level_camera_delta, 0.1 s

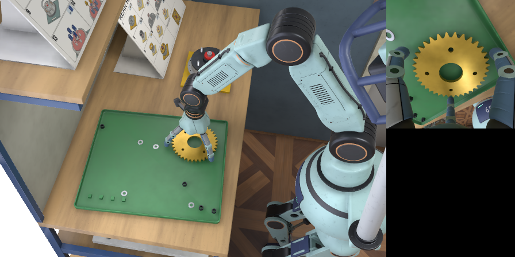R 17 1231 856, 0 100 0, 99 0 14, 142, tips 0 -89 142, 74 43 144, -75 43 144. Base. Camera 1255, 1 81 59, 100 -1 0

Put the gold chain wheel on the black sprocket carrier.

R500505500t500500500i502502499m498501499 B500500500
